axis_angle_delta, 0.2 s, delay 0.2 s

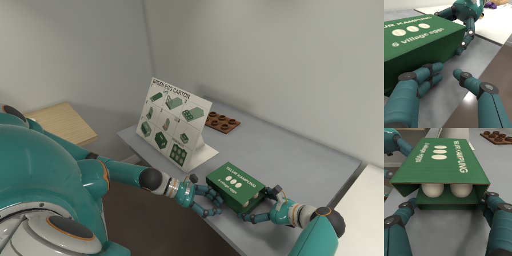R 545 -228 26, 6 86 -51, 100 -3 6, 108, tips 0 -64 146, 12 61 147, -12 61 147. L 452 -149 25, 57 -68 -45, -76 -65 1, 18, tips 0 18 146, 12 -17 147, -12 -17 147. Base. Camera 89 -478 644, 54 65 -54, 74 -67 -6

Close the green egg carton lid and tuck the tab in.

right position: -0.1 0.0 0.0; rotation: 0.00 0.42 0.91 0.5; gripper: 9.3; thumb: 0.0 1.5 0.2; index: 0.0 -1.1 0.2; middle: 0.0 -1.7 0.2
left position: 0.5 0.0 0.1; rotation: 0.05 1.00 0.00 1.6; gripper: 2.0; thumb: 0.0 0.0 -0.1; index: 0.0 -0.3 0.1; middle: 0.0 0.0 0.0
